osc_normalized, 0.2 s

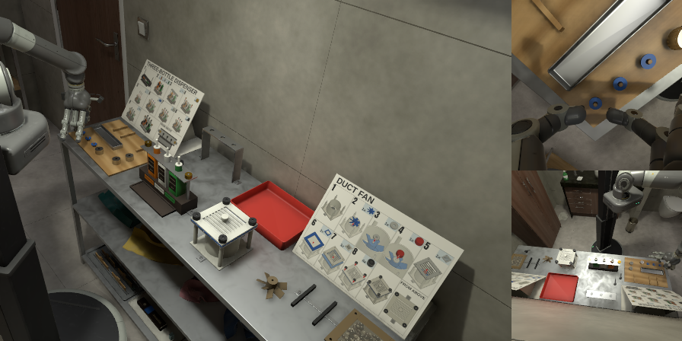R 653 90 48, -1 0 -100, -100 -9 1, 27, tips 0 -27 158, 30 123 159, 0 24 160, -30 122 159. Base. Camera -779 -708 978, 82 2 -57, 11 -99 13

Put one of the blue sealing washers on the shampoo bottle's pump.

[0.004, 0.015, -0.004, 0.000, 0.000, 0.000, 0.64, 0.000, 0.000, 0.000, 0.000, 0.000, 0.000, 0.000, 0.000, 0.000, 0.000, 0.003, -0.008, 0.000, 0.000, 0.000]
